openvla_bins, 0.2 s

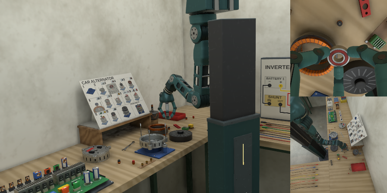R 143 124 1801, 7 98 18, 82 5 -57, 33, tips 0 -25 152, 22 13 151, -21 12 152. Base. Camera 552, -6 -98 -18

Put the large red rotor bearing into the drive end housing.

107 129 92 127 102 124 32 128 128 128 128 128 128 128 128 128 128 128 128
